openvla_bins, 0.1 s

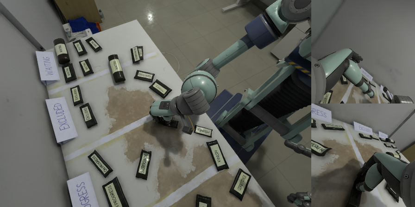R 15 68 586, 0 46 89, -95 -27 14, 22, tips 15 13 125, 25 49 125, 7 51 126, -10 40 66. L 314 146 313, -93 -22 30, 35 -75 56, 96, tips 15 12 123, 21 -106 124, 4 -106 125, -13 -107 122. Camera 577, 0 -42 -91

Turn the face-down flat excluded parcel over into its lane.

128 128 128 128 128 128 0 128 134 126 127 125 127 128 125 126 128 128 126 128 128 128 128 128 128 255 128 128 128 128 128 128 128 128 128 128 128 128
